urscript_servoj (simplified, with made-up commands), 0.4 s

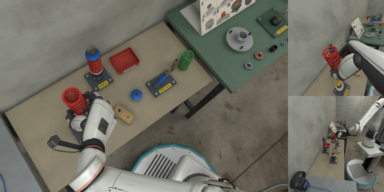R joints -23 -4 131 127 -67 14, 593 0 343, 72 -3 -69, -4 -100 1, 28, tips 20 33 176, 21 101 177, 9 64 89, -14 61 79, -31 59 73. Torso joints 531. Camera 343 91 1092, 11 -31 -94, -82 -56 9
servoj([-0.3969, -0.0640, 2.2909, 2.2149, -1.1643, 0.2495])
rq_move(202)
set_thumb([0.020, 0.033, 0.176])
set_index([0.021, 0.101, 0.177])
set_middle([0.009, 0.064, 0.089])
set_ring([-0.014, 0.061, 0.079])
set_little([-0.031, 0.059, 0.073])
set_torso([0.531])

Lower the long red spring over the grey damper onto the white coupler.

servoj([-0.4723, 0.0457, 2.2786, 2.1952, -1.1830, 0.3877])
rq_move(230)
set_thumb([0.024, 0.058, 0.170])
set_index([0.024, 0.078, 0.171])
set_little([-0.030, 0.059, 0.073])
